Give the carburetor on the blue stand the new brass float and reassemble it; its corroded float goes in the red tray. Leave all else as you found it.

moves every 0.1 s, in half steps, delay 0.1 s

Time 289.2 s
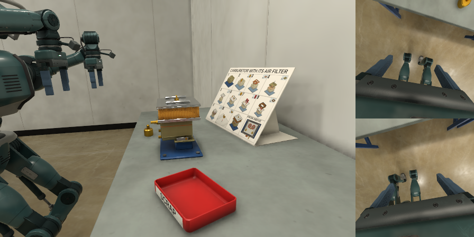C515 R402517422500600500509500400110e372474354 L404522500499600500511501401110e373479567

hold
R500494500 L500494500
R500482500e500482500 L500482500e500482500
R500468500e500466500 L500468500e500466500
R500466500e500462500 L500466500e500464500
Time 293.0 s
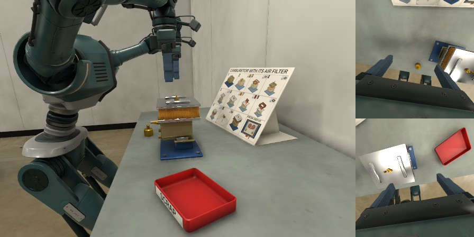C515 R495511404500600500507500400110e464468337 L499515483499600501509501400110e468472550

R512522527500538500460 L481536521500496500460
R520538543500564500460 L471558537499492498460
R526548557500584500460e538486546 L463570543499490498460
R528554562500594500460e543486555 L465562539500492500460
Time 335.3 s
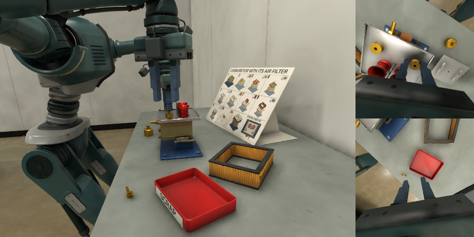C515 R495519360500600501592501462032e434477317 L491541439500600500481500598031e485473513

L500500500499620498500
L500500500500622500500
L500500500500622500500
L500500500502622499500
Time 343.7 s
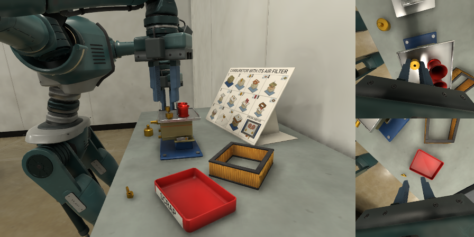C515 R495519360500600501592501462032e434477317 L491541439500600500599500485022e485476514

L502500499498384501500
L502500499500384500500
L502500499498384501500
L500500497498384501500
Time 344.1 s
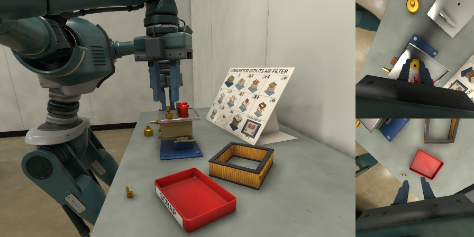C515 R495519360500600501592501462032e435478317 L491541439500600500584500555022e485474513

L500500500498384501500
L499500498498384501500
L499500498498384501500
L500500497498384501500
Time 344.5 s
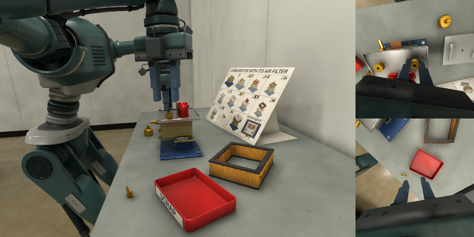C515 R495519360500600501592501462032e435478317 L491541439501600500515500599022e485473513

L500500500498384501500
L500500500498384501500
L500500500500384500500
L500500500501384502500
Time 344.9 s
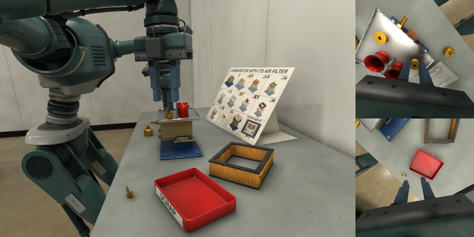C515 R495519360500600501592501462032e435478317 L491541439501600500437501577022e484472513

L499500498500392503500
L500498500498430501500
L500496500
L500496500500496500500
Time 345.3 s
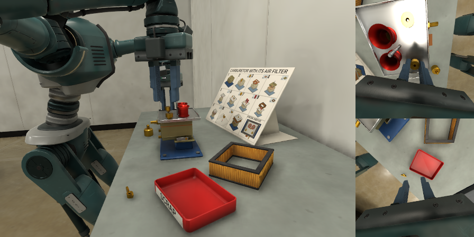C515 R495519360500600501592501462032e435478317 L491541439500600500404500526022e484471513

hold
hold
R498504517500494500500 L500480500
R498508538500484500500 L501460502
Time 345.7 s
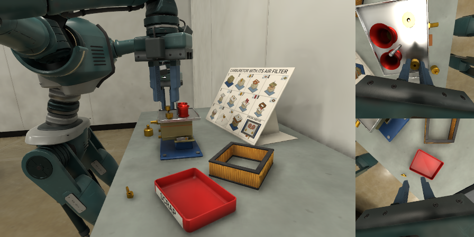C515 R495519360500600501592501462032e435478317 L491540439500600500403500526022e484471513

R496512565500474500500 L510448512500504500500
R496516583500466500500 L518454529500510500500
R496518593500462500500e561474525 L533482550500524500500
R495520598500460500500e569474531 L546514569500538500500
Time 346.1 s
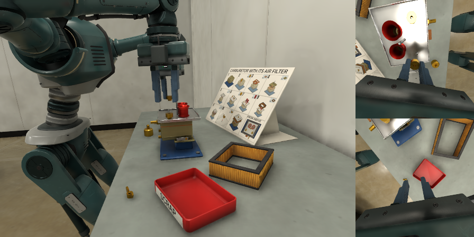C515 R494522377499600501599501485032e445474321 L495531445500600500406500534022e483467519

R496518596500460500500 L552540576500542500500
R497520598500460500500 L552550573502540499500
R497520598502462499500 L550558570502540499500
R496518596502462499500 L549558569499542498500
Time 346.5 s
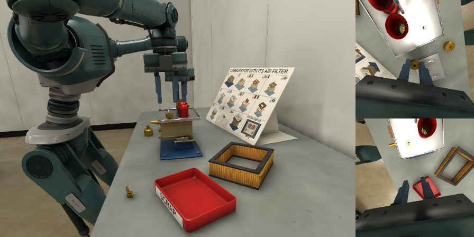C515 R494526395500600500599501510032e458471327 L504539459500600501418500557022e482471528

R495518592500460500500 L547562570499542498500
R496520581501462502500e561494559 L547564570502542499500
R497524554503476500500e537498539 L549566569502542499500
R499524524 L546562566500540500500
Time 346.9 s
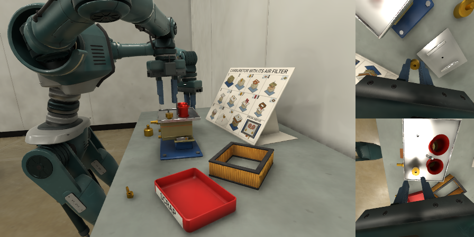C515 R493530413499600500593501537032e473470340 L514552474500600501439500579022e479479537

R499518508 L546562566499542498500
R501512504500500500500 L541560560500540497500
L530558543502526499500
R500504500 L515552521
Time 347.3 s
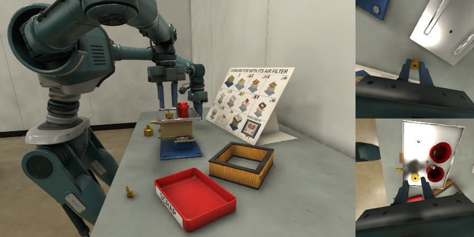C515 R493533415500600500592500538032e476471343 L523565487500600500463500593022e477486541

R500502500 L505540506
L501524502
hold
L500502500
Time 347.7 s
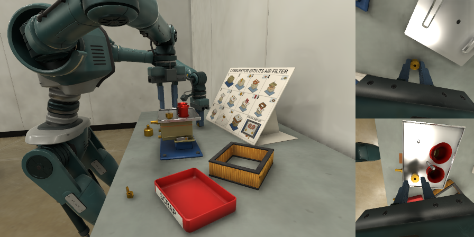C515 R493534416500600500592500538032e476471343 L524573488500600501465499594022e477490540

hold
hold
R500512500 L500502500
R500526500 L500504500500500500510
R500532500 L500504500500502500509
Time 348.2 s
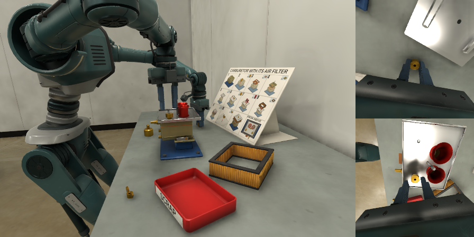C515 R493535416499600500592500538032e476471343 L524573488500600501465500594022e477491540

R502530499500500500486 L500500500
R500522500
R500512500500492500500
R500506500500454500500
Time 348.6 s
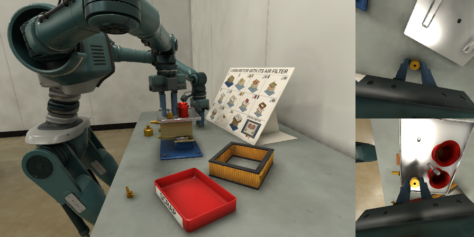C515 R493540415500600500592500538023e476474343 L524573488500600501466500594031e477491540

R500506500500412500500 L500498500
R500504500500388500492e501496502 L500482500
R500504500500382500500 L499464498500500500491
R500504500501382502500 L493448501500506500500
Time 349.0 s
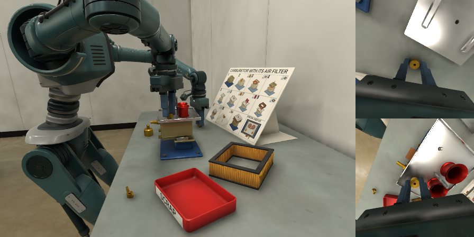C515 R493540415500600500553500585022e477474343 L524571488500600500466500594031e477490541

R500504500501382502500 L480442504500518500500
R500504500503382500500e499498498 L464438506500548500500e487458534
R500504500503380500500 L448434509500578500500e479456541
R500504500503382500500 L438430509500592500500e471458544
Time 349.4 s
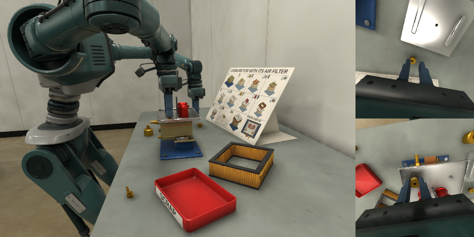C515 R493540415500600500472500596022e477474343 L518558489501600500489500599022e475483545

R501504502500384500500 L432428512501596502500e469462544
R500504503501384502500 L431426510501596502500e468462539
R500504503503382500500 L431424510500596500500e463460540
R500504503503382500500 L430424513500596500500
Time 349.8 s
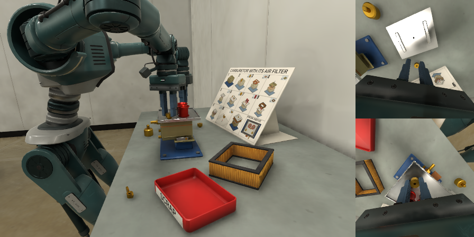C515 R493540415500600499410500543022e477473344 L504543491501600500555500583022e468475555

R500504503501384502500 L430424513501596502500
R500504503501380502500 L429424511501596502500
R500504503501380502500 L434428510501592502500
R498504501501380502500e499498498 L448444509501574502500
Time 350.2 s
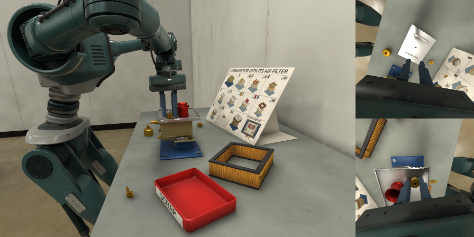C515 R493540415501600499407500462022e477474343 L490527494501600499596500529022e461468562

R497504503501382502500 L464460506501552502500
R497504503501384502500 L481480502501528502500
R497504503501382502500 L493492501
R497504503501380502500e500500500
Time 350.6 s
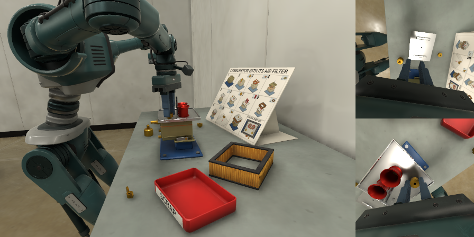C515 R494540415501600500476500403022e476475343 L483519495500600500600500496022e457465565

R497504503501382502500
R498504501500382503500
R497504500500384503500
R497504500500382503500e501502502
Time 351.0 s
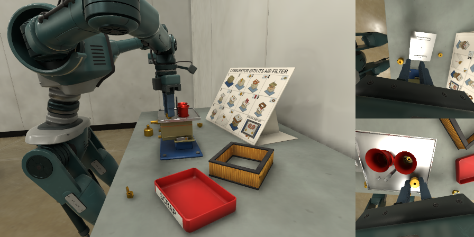C515 R494540415501600500548500412022e476475343 L483519495500600500600500497022e457465565

R497504500501390502500
R497504500501430502500
R497504500501470502500
hold
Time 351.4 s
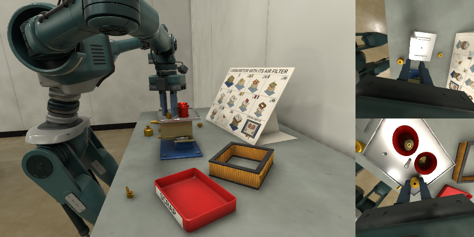C515 R493540415501600500590499456022e476475343 L483519495500600500600500497022e457465565

hold
R500500500500500500500
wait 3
R499502498500548503510
R497504500500598503509
R500502500500620500500
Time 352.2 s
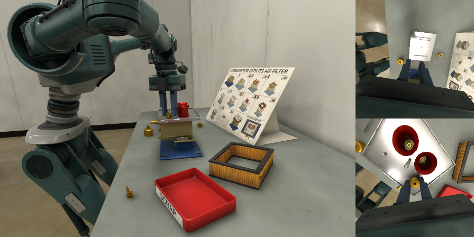C515 R493541415500600500578500438032e476476343 L483519495500600500600500497022e457465565

R500502500499622498500e500494500
R500500500500622500500
R500500500500622500500
R500500500498620501500
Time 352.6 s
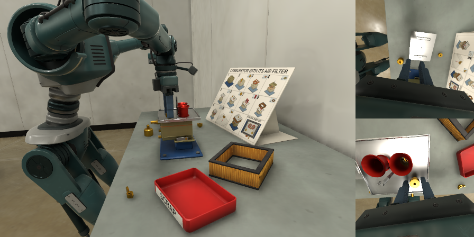C515 R493541415501600500513500401031e476475343 L483519495500600500600500497022e457465565

R500500500498620501500
R500500500500624500500e501496504
R500500500499622498500
R500500500500622500500
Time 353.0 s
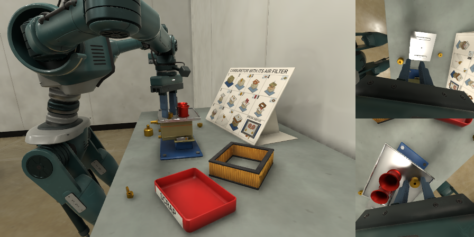C515 R493541415500600500425500434031e477475343 L483519495500600500600500497022e457465565

R500500500500622500500
R500500500500622500500e500498500
R500500500498622501500
R500500500498622501500
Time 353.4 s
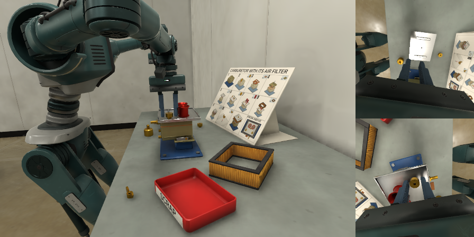C515 R493541415500600500400500505031e476476343 L483519495500600500600500497022e457465565

R500502500499622498500
R500500500499620498500e499494498
R500500500500624500500
R500500500500624500500
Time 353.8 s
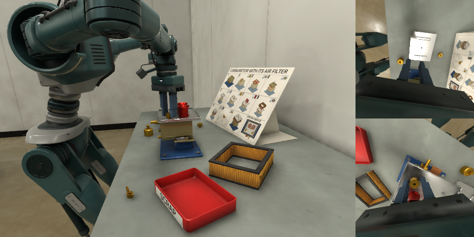C515 R493541415500600500440500580031e477476343 L483520495500600500600500497022e457465565

R500500500498622501500
R500500500498622501500
R500500500500622500500e499496498
R500500500499622498500
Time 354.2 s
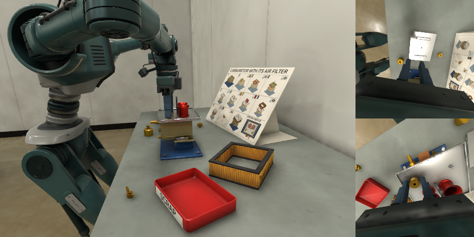C515 R493541415499600500524500597031e477476343 L483519495500600500600500497022e457465565

R500500500497622500500
R498500501498622501500
R500500500500606500486e499498498
R499500498500524500500
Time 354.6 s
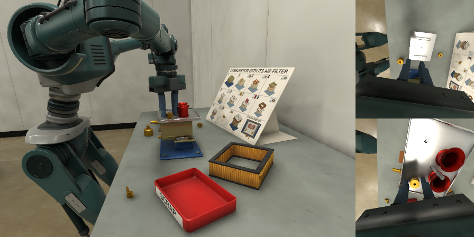C515 R493541416500600500594500534031e476476343 L483520495500600500600500497022e457465565

R500500500500434500500
R498500501501388502500
R498500501501378502500e501498502
R498500501501378502492
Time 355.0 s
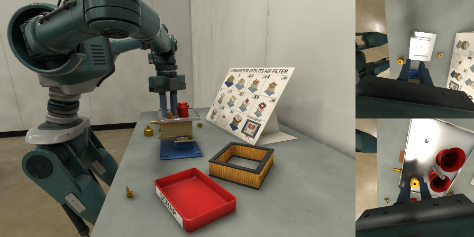C515 R493541415500600500578500562023e476476343 L483519495500600500600500497022e457465565

R498500501500376500500
R498500501501378502500e500496500
R498500501501378502500
R498500501501380502500
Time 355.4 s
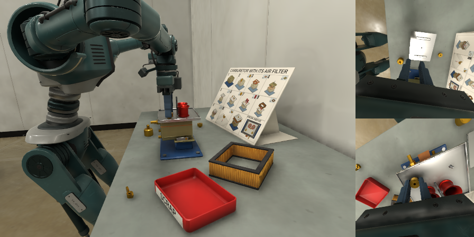C515 R493541415500600499501501600022e477475343 L483520495500600500600500497022e457465565

R498500501501376502500
R498500501501376502500e499498496
R498500501501376502500
R498500501501378502500
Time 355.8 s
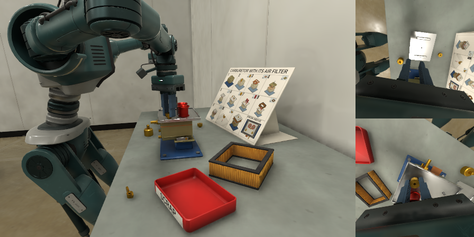C515 R493541415500600499424501565022e477476343 L483519495500600500600500497022e457465565

R498500501501378502500
R498500501501376502500e499496498
R498500501501378502500
R498500501501376502500
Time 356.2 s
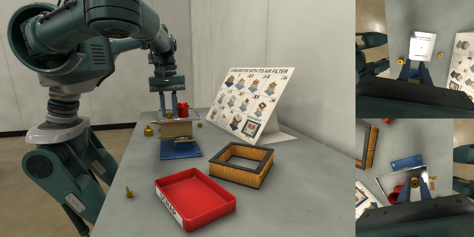C515 R493541415501600499401501483022e477475343 L483519495500600500600500497022e457465565

R498500501500378503500
R498500501500378503500e500496500
R498500501500378503500
R498500501500378503500
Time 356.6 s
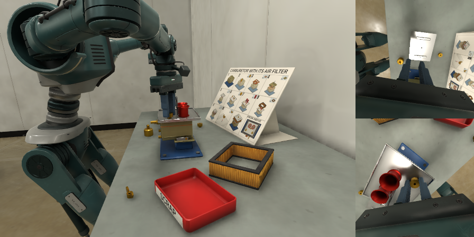C515 R493541415501600500450501413022e476475343 L483520495500600500600500497022e457465565

R498500501500378503500
R498500501501376502500e500498500
R498500501501378502500
R498500501501378502500
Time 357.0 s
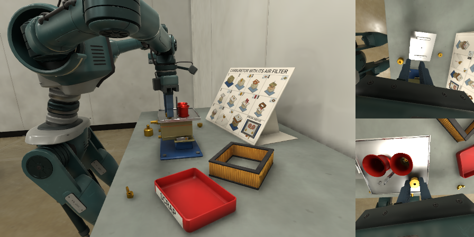C515 R493541415501600500535500406022e476475343 L483519495500600500600500497022e457465565

R498500501501386502500
R498500501501426502500
R498500501501472502500
hold
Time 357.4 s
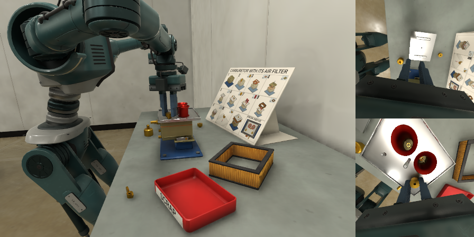C515 R493541415501600500590499456022e476476343 L483520495500600500600500497022e457465565

hold
R498500501501550502510e501494504
R498500501501598502509
R498500501500622500500
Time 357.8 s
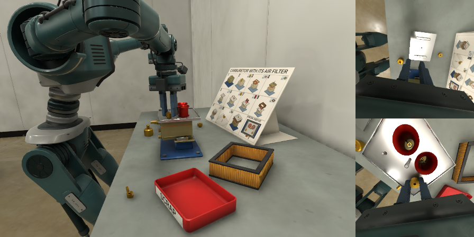C515 R493541415501600500585500447022e476475343 L483519495500600500600500497022e457465565

R502500499498624501500
R502500499498622501500e501500502
R500500500500622500500
R500500500500622500500
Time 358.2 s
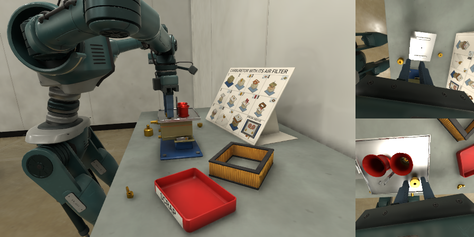C515 R493541415500600500503500400031e477476343 L483520495500600500600500497022e457465565

R500500500500624500500e500498500
R500500500500622500500
R500500500500622500500
R500500500500622500500e499496498
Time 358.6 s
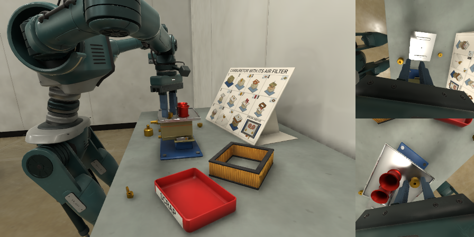C515 R493540415500600500433500426031e477475343 L483519495500600500600500497022e457465565

R502500499497622500500
R500500500497622500500
R500500500500622500500
R500500500500622500500e499496498
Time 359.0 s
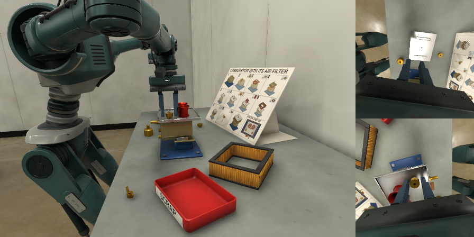C515 R493541415500600499400500505031e477475343 L483519495500600500600500497022e457465565

R500500500500622500500
R498500501499622498500
R498500501499620498500
R500500500500622500500
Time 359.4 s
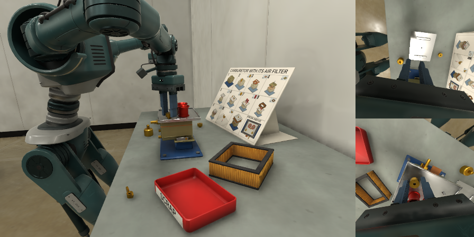C515 R493541415500600500450500586031e477476343 L483519495500600500600500497022e457465565

R500500500500622500500e500494500
R500500500498622501500
R500500500498624501500
R500500500500624500500
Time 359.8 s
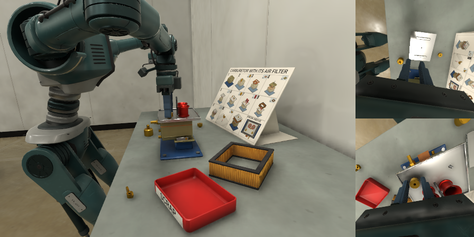C515 R493541415500600500535500594031e477475343 L483519495500600500600500497022e457465565

R500500500500622500500
R500500500500620500500e500496503
R500500500498606501486
R500500500500526500500
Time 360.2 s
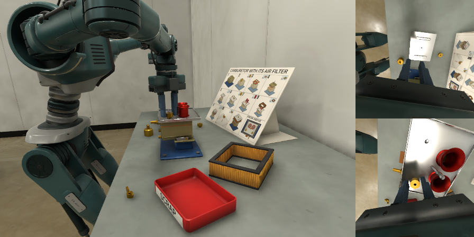C515 R493541415500600501590500543031e476476343 L483520495500600500600500497022e457465565

R500500500500436500500
R499500498500388500500
R500500500500378500500e501494502
R500500500500376500492
